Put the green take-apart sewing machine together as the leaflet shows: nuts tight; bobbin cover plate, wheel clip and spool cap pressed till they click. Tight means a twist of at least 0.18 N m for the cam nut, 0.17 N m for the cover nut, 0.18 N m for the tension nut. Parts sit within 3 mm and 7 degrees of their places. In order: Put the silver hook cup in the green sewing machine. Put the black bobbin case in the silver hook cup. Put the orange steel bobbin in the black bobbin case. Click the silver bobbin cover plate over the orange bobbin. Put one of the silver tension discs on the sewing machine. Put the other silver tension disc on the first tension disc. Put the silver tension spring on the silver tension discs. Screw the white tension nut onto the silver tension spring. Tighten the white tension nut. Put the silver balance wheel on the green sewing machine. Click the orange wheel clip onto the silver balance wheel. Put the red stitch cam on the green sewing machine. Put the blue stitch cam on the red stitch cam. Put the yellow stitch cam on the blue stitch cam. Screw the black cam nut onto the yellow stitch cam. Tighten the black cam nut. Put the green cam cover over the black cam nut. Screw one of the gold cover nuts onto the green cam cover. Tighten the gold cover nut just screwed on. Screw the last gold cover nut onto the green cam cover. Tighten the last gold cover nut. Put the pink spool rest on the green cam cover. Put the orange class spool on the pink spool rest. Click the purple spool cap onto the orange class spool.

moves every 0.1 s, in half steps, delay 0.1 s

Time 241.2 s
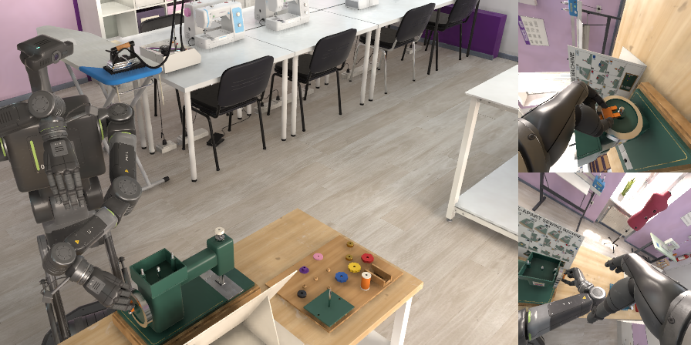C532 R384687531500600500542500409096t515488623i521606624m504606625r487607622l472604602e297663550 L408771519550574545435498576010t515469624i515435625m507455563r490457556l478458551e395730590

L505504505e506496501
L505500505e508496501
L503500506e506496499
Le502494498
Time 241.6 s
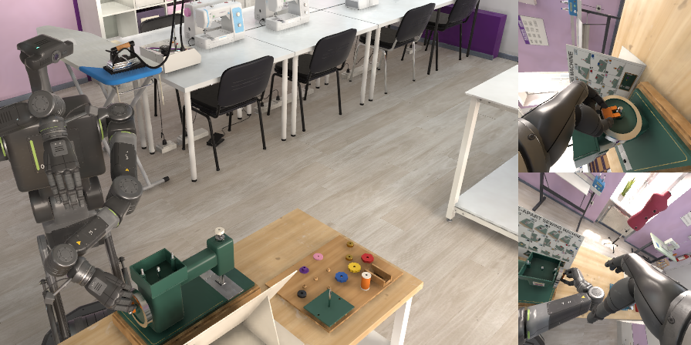C532 R384687531500600500542500409096t515488623i521606624m504606625r487607622l472604602e297663550 L409772519550574545435498576010t515469624i515435625m507455563r490457556l478458551e396729590

L498498502t502469487i506531487
Le497490496
L498500502
L500500502
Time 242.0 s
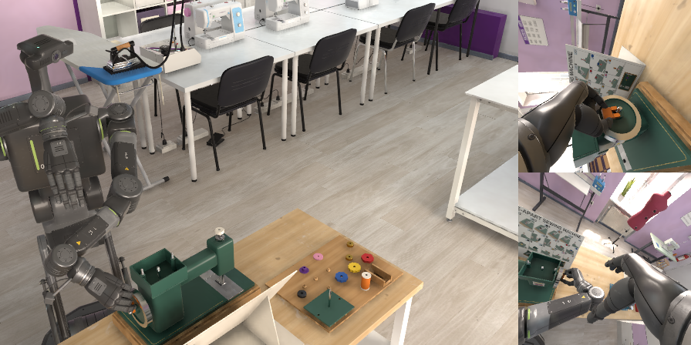C532 R384687532500600500542500409096t515488623i521606624m504606625r487607622l472604602e297663550 L408772519550574545435498576010t514469624i515435625m507455563r490457556l478458551e397728590

L500502502e500492498
L498504502e499490496
L501506504e502492498
L499510504e498496498
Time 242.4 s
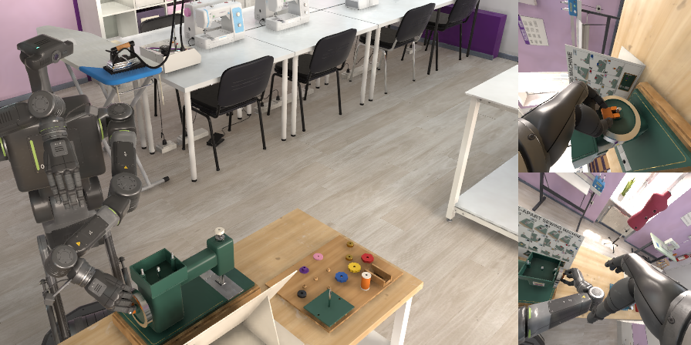C532 R384687531500600500542500409096t515488623i521606624m504606625r487607622l472604602e297663550 L408773519550574545435498576010t513469624i515435625m507455563r490457556l478458551e397726589

L501506504
hold
hold
Lt506470487i506531486
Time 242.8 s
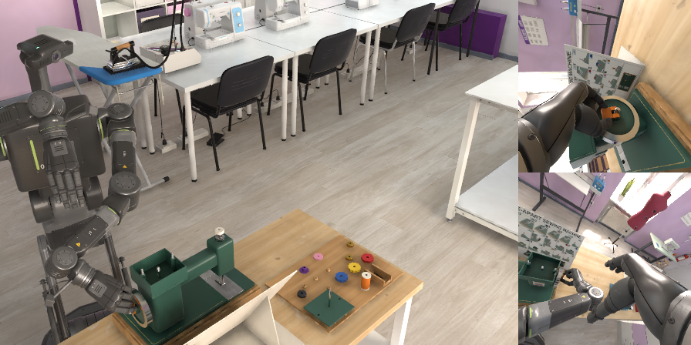C532 R384687532500600500542500409096t515488623i521606624m504606625r487607622l472604602e297663550 L409773519550574545435498576009t512469624i515435625m507455563r490457556l478458551e397726589

hold
hold
L499500504
L499496504
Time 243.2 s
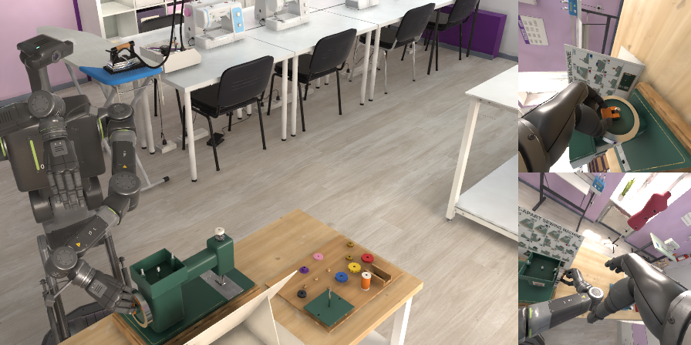C532 R384687532500600500542500409096t515488623i521606624m504606625r487607622l472604602e298663550 L409773519550574545435498576009t513469623i515435625m507455563r490457556l478458551e397726589

L501492504
L500490502e504486497
L498488502e501482496
L498490502
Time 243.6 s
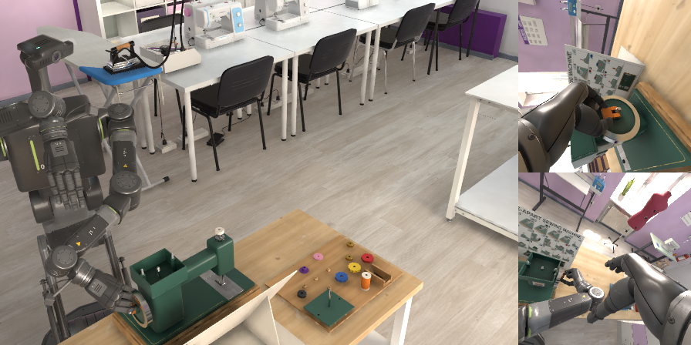C532 R384687531500600500542500409096t515488623i521606624m504606625r487607622l472604602e298663550 L408772519550574545435498576009t514469624i515435625m507455563r490457556l478458551e398725589

L498494502
hold
L500498502
L500500502
L500502502
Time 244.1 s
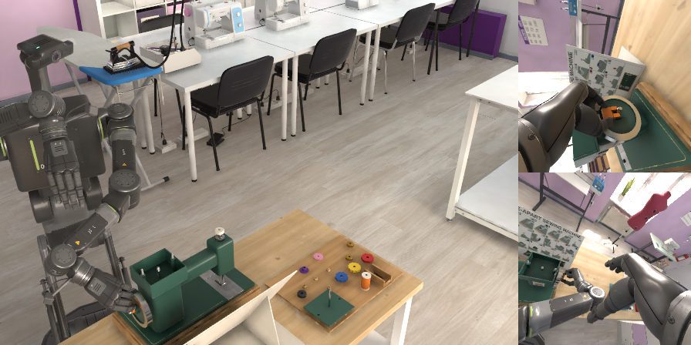C532 R384687532500600500542500409096t515488623i521606624m504606625r487607622l472604602e297663550 L408772519550574545435498576009t514469624i515435625m507455563r490457556l478458551e398723588

L500504502
L498506502
L499506504
L501506504
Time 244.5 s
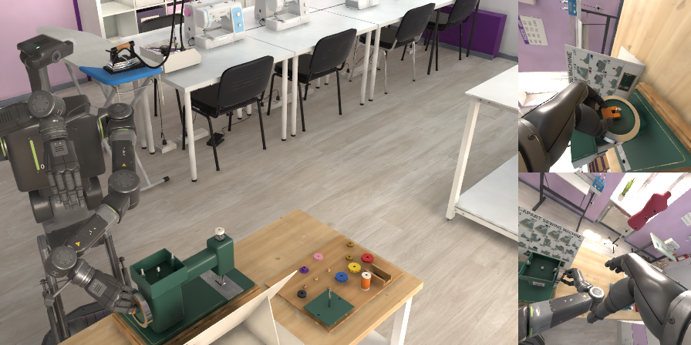C532 R384687532500600500542500409096t515488623i521606624m504606625r487607622l472604602e297663550 L408773519550574545435498576009t514469624i515435625m507455563r490457556l478458551e397724588

L503506506
hold
hold
hold
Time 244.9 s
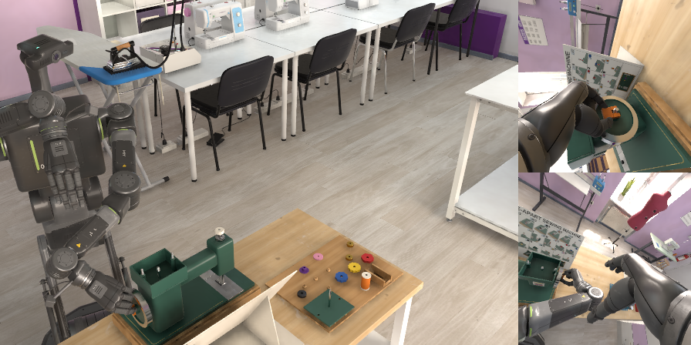C532 R384687531500600500542500409096t515488623i521606624m504606625r487607622l472604602e297663550 L409774519550574545435498576009t514469624i515435625m507455563r490457556l478458551e398724589

hold
L498500502
L498502502
L498506502
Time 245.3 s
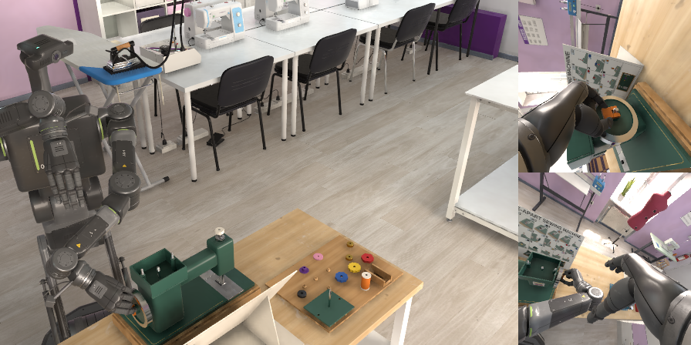C532 R384687532500600500542500409096t515488623i521606624m504606625r487607622l472604602e297663550 L408775519550574545435498576009t515469624i515435625m507455563r490457556l478458551e397724589

L501506504498498498500
L501504504498496498500t505470487
L501506504498496498500
L501508504498496498500
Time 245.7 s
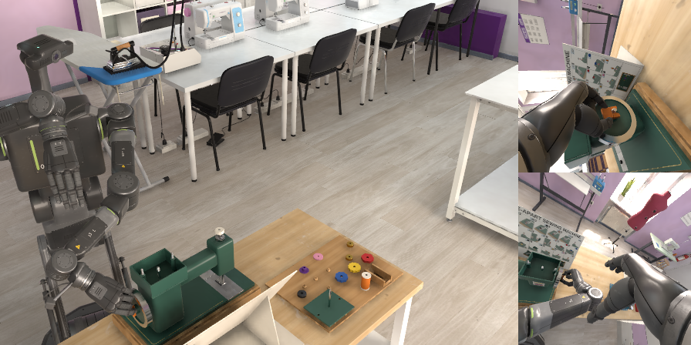C532 R384687532500600500542500409096t515488623i521606624m504606625r487607622l472604602e297663550 L408775519550574545434499575009t514469624i515435625m507455563r490457556l478458551e396725589

L501510504498496498500
L503512504498496498500
L503514504498496498500
L501516504498496498500
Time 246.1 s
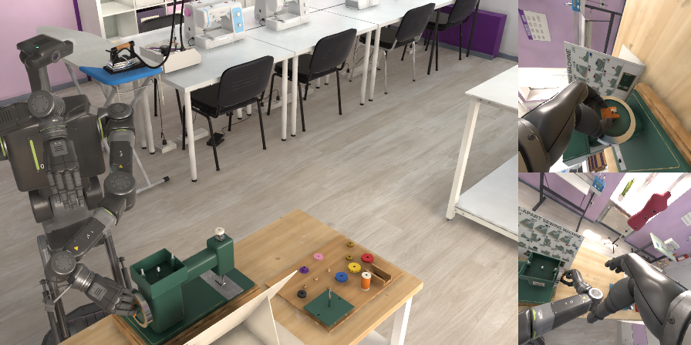C532 R384687532500600500542500409096t515488623i521606624m504606625r487607622l472604602e298663550 L408776519550574545432502573009t512469623i515435625m507455563r490457556l478458551e394725588

L503516506498496500500t509470487
L503518506498496500500
L503520506500496500500
Lt507469487
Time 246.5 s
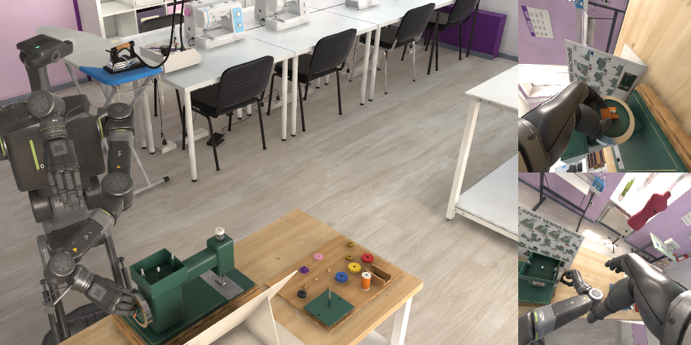C532 R384687532500600500542500409096t515488623i521606624m504606625r487607622l472604602e298663550 L408776518551574545430505571009t511469623i515435625m507455563r490457556l478458551e392726588

hold
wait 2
L503514506t508472489i505529488
L503506506t504486496i502515496
L501498504t500501500i499500500
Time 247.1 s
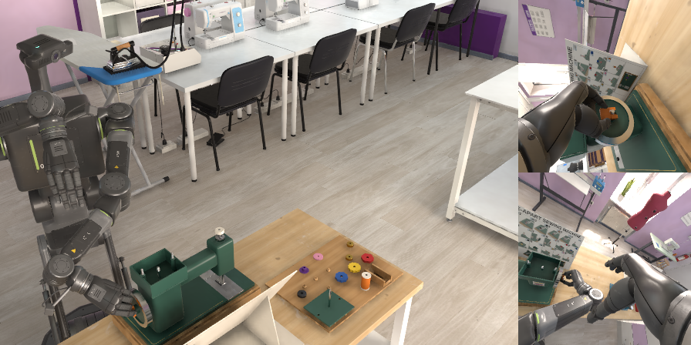C532 R383687532500600500542500409096t515488623i521606624m504606625r487607622l472604602e298663550 L408777518551573545430505571009t509469623i515435625m507455563r490457556l478458551e390726588

L500496502i499499500
Lt500502500i500499500
Lt500501500i500499500
L501494504t500502500i500497500
